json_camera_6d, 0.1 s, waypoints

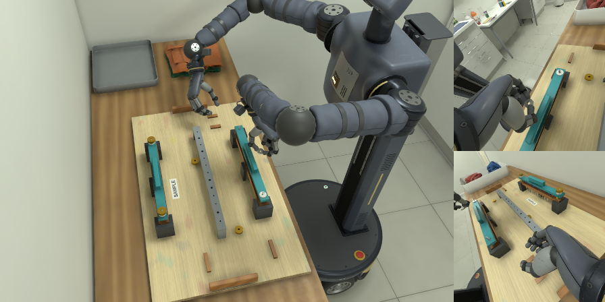R -54 -160 1526, 64 69 33, -60 72 -35, 30, tips 15 24 124, 21 69 125, 4 69 126, -13 70 121, -28 72 109. L 107 6 1330, -23 77 60, -89 -41 19, 8, tips 18 -30 107, 18 -61 109, 7 -45 64, -10 -43 57, -22 -42 51. Base. Camera 1143, 1 -67 -75
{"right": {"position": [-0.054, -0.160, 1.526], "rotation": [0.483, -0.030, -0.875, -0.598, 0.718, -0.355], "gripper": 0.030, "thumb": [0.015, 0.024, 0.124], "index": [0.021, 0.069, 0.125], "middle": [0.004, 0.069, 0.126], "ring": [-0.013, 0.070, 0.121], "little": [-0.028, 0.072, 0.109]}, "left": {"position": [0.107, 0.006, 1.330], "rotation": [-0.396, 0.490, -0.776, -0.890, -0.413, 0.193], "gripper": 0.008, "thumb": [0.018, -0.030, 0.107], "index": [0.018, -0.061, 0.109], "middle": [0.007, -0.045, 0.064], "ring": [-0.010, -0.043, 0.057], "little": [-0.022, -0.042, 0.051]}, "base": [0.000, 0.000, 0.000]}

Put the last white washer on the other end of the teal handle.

{"right": {"position": [-0.054, -0.159, 1.527], "rotation": [0.483, -0.030, -0.875, -0.600, 0.716, -0.356], "gripper": 0.030, "thumb": [0.015, 0.025, 0.124], "index": [0.021, 0.069, 0.125], "middle": [0.004, 0.069, 0.126], "ring": [-0.013, 0.070, 0.121], "little": [-0.027, 0.073, 0.110]}, "left": {"position": [0.098, -0.015, 1.344], "rotation": [-0.260, 0.541, -0.800, -0.942, -0.324, 0.087], "gripper": 0.000, "thumb": [0.017, -0.034, 0.104], "index": [0.019, -0.053, 0.105], "middle": [0.007, -0.045, 0.063], "ring": [-0.010, -0.042, 0.058], "little": [-0.022, -0.042, 0.051]}, "base": [0.000, 0.000, -0.001]}
